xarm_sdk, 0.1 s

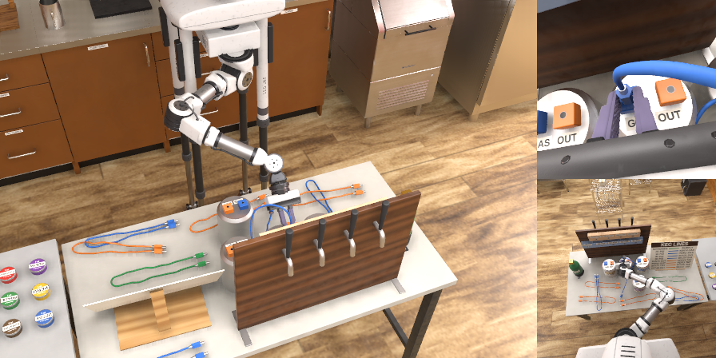R 862 -24 950, 74 -1 -67, -1 -100 0, 17. Base. Camera 2010 -556 2450, -66 26 -71, 36 93 1
arm.set_servo_cartesian([862.4, -24.4, 950.1, 179.9, -47.7, -0.6])
arm.set_gripper_position(135)
base.move(0.0, 0.0, 0.0)

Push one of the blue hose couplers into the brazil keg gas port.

arm.set_servo_cartesian([862.3, -24.5, 951.1, 179.9, -48.0, -0.6])
arm.set_gripper_position(282)
